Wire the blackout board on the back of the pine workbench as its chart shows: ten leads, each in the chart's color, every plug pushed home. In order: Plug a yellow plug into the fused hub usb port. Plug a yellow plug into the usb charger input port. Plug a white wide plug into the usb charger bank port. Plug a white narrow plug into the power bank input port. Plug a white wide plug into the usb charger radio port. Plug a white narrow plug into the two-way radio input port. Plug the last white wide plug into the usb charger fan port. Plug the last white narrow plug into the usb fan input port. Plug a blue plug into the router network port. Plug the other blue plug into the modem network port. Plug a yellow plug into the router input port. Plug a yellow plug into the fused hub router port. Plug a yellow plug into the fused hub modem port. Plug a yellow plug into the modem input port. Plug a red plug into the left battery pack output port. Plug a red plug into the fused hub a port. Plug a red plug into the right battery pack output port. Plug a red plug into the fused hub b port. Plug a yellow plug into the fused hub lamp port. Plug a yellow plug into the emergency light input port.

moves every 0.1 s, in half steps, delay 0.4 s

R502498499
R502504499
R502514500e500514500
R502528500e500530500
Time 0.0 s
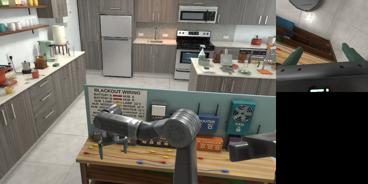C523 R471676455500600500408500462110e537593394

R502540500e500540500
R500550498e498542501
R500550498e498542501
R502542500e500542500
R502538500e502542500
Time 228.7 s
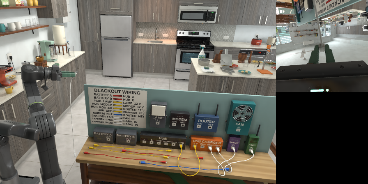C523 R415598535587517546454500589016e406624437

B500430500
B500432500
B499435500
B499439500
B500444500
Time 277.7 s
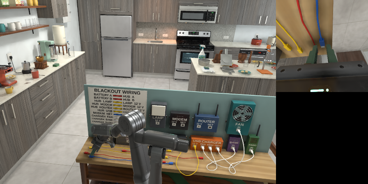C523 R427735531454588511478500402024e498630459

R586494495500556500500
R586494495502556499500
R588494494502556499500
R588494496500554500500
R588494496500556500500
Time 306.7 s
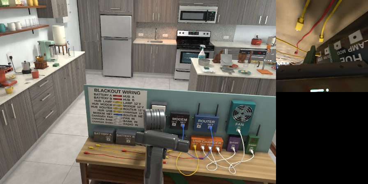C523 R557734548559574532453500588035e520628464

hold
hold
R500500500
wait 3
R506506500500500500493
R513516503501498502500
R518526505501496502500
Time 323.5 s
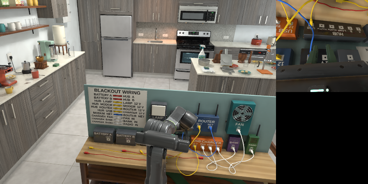C523 R563699539490579560401501483022e521624428

R405562510493478498500
R405562510494478500500
R408560507496480499500
R414556505496480499500
R424550503496482499500
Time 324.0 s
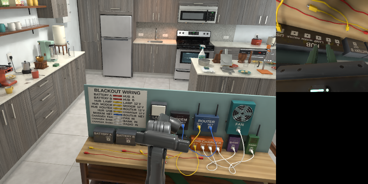C523 R537715540481583552407501464022e523624432

R436544501496484499500
R454532498498490499500
R470520498498494499500
R487508497500496500500
R496502499
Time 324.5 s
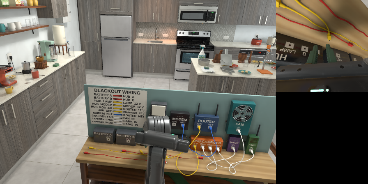C523 R514730542474586544415500448022e522624443

hold
hold
hold
hold
R502500499
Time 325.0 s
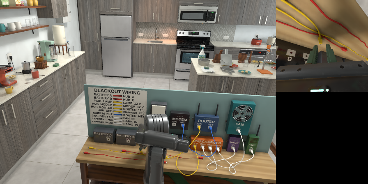C523 R509734542472586542417500444022e521624445

hold
R502498499
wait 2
R498512507500502500503
R496524514500504500500
R494536516498504501500
R494538514
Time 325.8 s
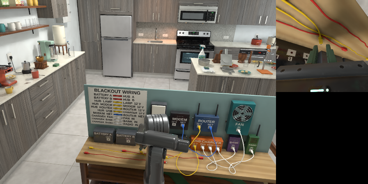C523 R509734542472586542417500444022e521624445

R496532509500502500500
R501520502
R502508499
hold
hold
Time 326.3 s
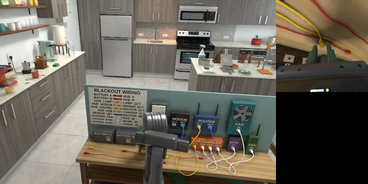C523 R508741545473587542416500446025e520625453

R499500498500500500475
hold
hold
hold
hold
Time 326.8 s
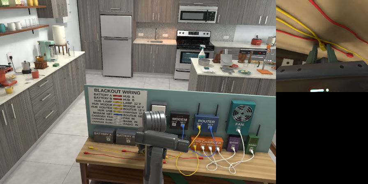C523 R508743545473587542415500447025e519626455

hold
hold
hold
hold
hold
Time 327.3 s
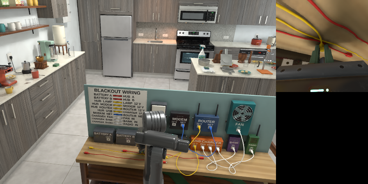C523 R508743545473587542415500447012e519626455

R502490499
R501478498
R505458495500502500500
R512444490500504500500
R533444484502512499500
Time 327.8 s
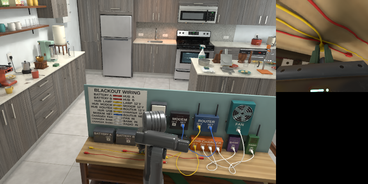C523 R508743545473587542415500447012e519626454

R559454479502522501500
R582464475502530501500
R599472474502536501500
R608484478502538499500
R611494481502540499500
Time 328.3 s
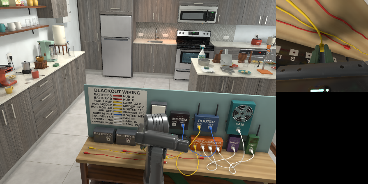C523 R513731543476586545412500452012e522624441

R613504489502540499500
R613512495501538498500
R604520502499536498500
R591524508499532498500
R565530517499522498500
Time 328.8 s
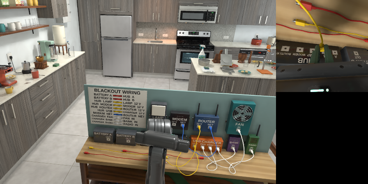C523 R540726537491585552401499484012e523624434

R540532524499512498500
R519526524
R505516517
R498506509
R499500502
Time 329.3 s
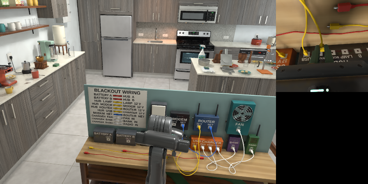C523 R563732539505585553400500510012e526624446

hold
hold
hold
R502500516
R504498530
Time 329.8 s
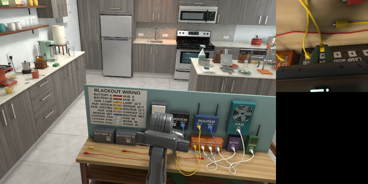C523 R564735542506585552401500511012e527625449

R503498532
R503498526
R502500522
R502500520
R503500518
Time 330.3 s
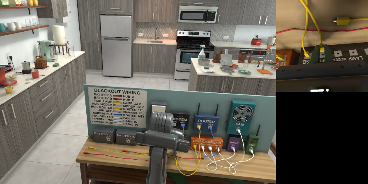C523 R565735546506585552401500511012e528626453

R502500514
R503502518502502501500
R502504520
R503504518502500499500
hold
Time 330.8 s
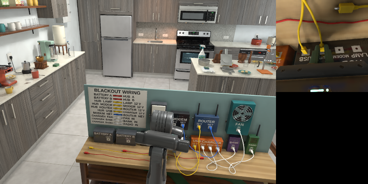C523 R565735552506585552401500511012e529626457

hold
R502502506
R501500502502500499513
hold
hold
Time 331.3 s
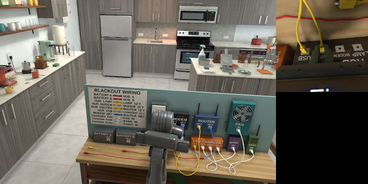C523 R566735553505585552401500511012e529627459

hold
hold
hold
hold
hold
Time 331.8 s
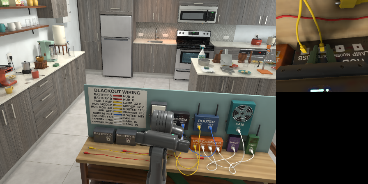C523 R566735554506585553401500511025e529627459

R499498496
hold
hold
R499500498
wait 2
R498488492500500500497
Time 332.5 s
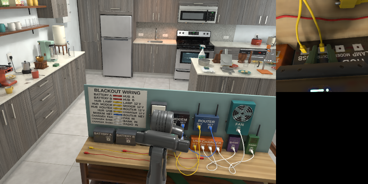C523 R566735553506585553401500511025e529627458

R496476487500502500497
R495462476500504500500
R493456469500510500500
R489462468500522500500
R484476473500534500500
R482490480498544501500
R481500483498550501500
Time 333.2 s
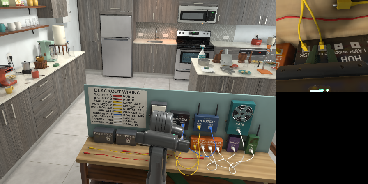C523 R565731551506585553401500512022e528626453

R479502485500552500500
R479502483500552500500
R479504483500554500500
R479506483500554500500
R481510483501552502500
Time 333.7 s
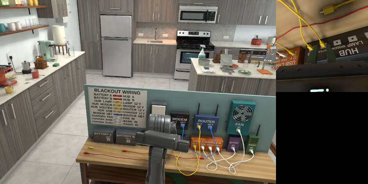C523 R561725543525585546412500548022e524624444

R481514483501552502500
R481516483499554502500
R481516483499554502500
R481518483499552502500
R478518481500552500500
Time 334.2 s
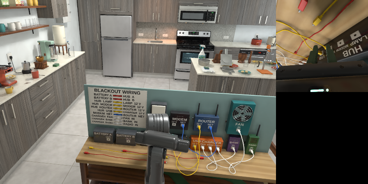C523 R555727539543586529445500583022e521625449

R479516483500550500500
R481514485501544502500
R486512487499534502500
R492506492500522500500
R496502495500510500500
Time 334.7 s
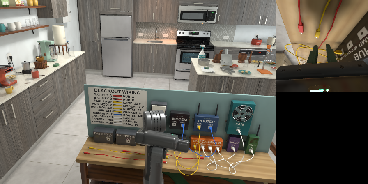C523 R549732534551586505491500600022e518627459

R499500496
hold
hold
hold
hold
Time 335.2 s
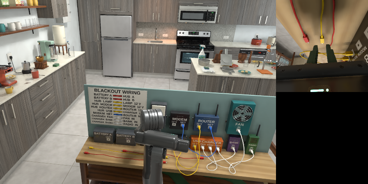C523 R547734532550586493513500599022e517628463

R502500499
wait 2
R500498500
hold
R502500499
R506508498500502500500
R510516497
R514526498500504500500
R514534498501504502500
R510534497
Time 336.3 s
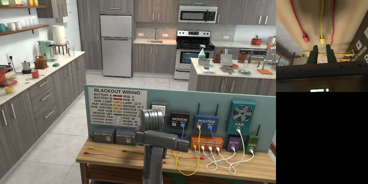C523 R547734532550586493513500599022e517628464

R505526496
R501518498
R500512500
hold
hold
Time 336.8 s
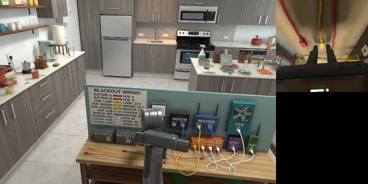C523 R550742532549587492516500599022e517630469

R499502498500500500478
hold
hold
hold
hold
hold
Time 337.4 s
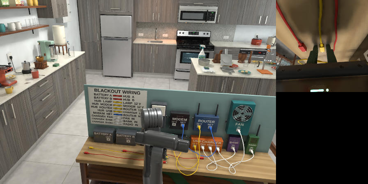C523 R550744532549587492516500599022e517630471

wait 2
R501490498
R501476498
R500458500500498500500
R500448500500494500500
R502452501500480500500
R503466503500468500500
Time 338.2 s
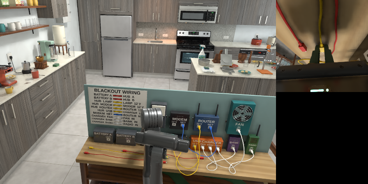C523 R550743532549587492516500599012e517630469

R504480507501456498500
R504492507502448499500
R504496507500444500500
R502496508500444500500
R500496508500446500500
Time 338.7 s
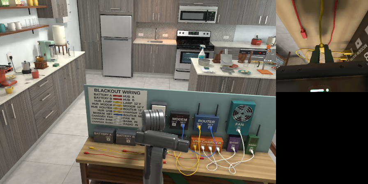C523 R550732533550587501498500600012e519627458

R500494508500446500500
R500494508500446500500
R500496506500444500500
R500496506500444500500
R500496506500444500500
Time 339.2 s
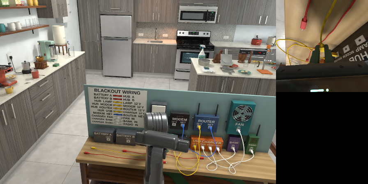C523 R551731535543587525449500586012e521625448

R497496505500446500500
R497496505500446500500
R498500507500448500500
R499508511500454500500
R500518521500468500500
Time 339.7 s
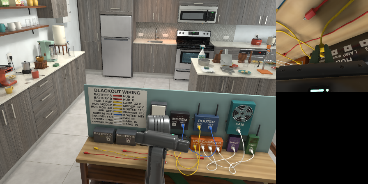C523 R551730537527587542416500554012e523624441

R501526527498482501500
R503524524498492501500
R503514518
R500506508
hold
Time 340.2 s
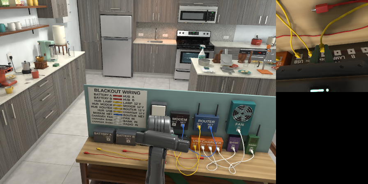C523 R551732541507587550401500514012e524624445

hold
hold
R502498514
R504498530498498501500
R505500534
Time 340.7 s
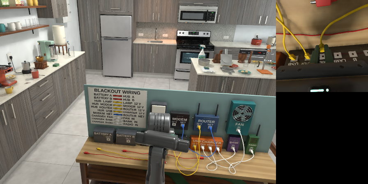C523 R551735544506587549401500512012e524625449

R504500528
R504498522
R503498520
R502500516
R500502515
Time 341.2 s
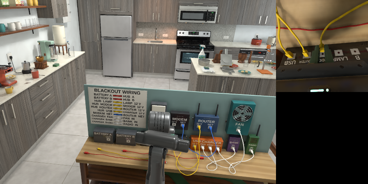C523 R552735550505587548401499511012e525625453

R502500516
R501500518
R502502516
R502502514
hold
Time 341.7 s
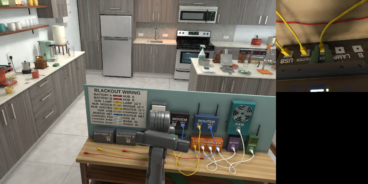C523 R552736554505588548401499511012e525626458

hold
R501500504
R501500502499500498513
hold
R500500500
R500500500
hold
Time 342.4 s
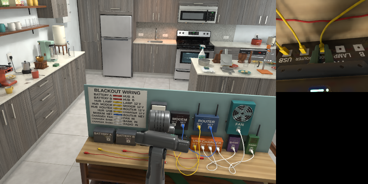C523 R552736556505588548401500511012e526627459

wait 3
R500488492500500500497
R498476484
R487460477502498501500
R474452474501494502500
R448460477500484500500
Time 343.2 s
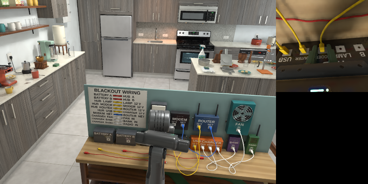C523 R553735555505588548401500511025e525627458

R423476486500476500500
R401490495500470500500
R389498498500466500500
R385500499500462500500
R385500499501462502500
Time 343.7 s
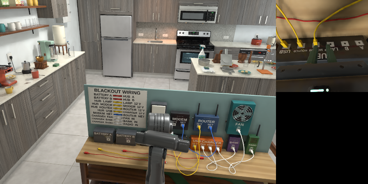C523 R542725550500587549400500500022e523624446

R385500499501462502500
R385500499501462502500
R385500497501464502500
R387500496501464502500
R387500496501462502500
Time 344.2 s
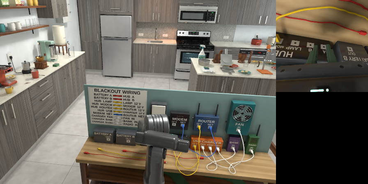C523 R512725550485587546405500468022e520624444

R385500497501462502500
R385500497501464502500
R387502496501464502500
R389502496501462502500
R389502496501462502500
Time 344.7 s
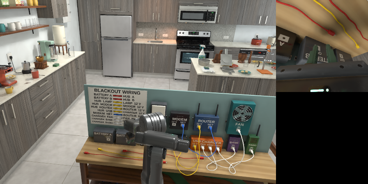C523 R482725549470587539421500438022e516625449

R395508496501464502500
R406516497501466502500
R420526497499470502500
R435532497499476502500
R456528498501482502500
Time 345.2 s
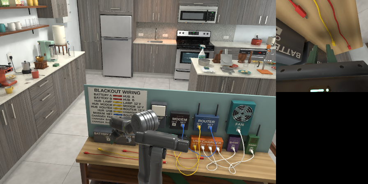C523 R452727548459587527446500416022e507628458

R472518497501488502500
R489508497
R498500499
R502498499
hold
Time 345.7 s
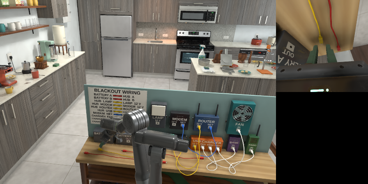C523 R437733547454587518463500407022e499631465

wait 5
R501506502
R495514505502498499500
R492526508502496499500
R490532509
R496532507500498500500
R499526502
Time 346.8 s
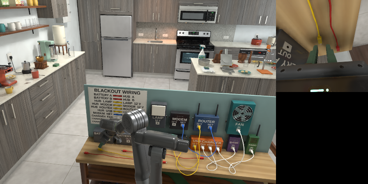C523 R436735548453587517465499406022e497633468

R502518499
R501512498
hold
hold
R502500499500500500478
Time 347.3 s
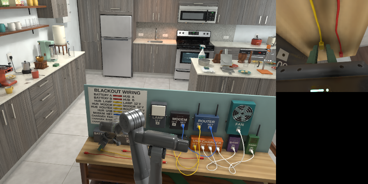C523 R434743550453587517467500406022e493635473

hold
hold
hold
hold
R501500498
hold
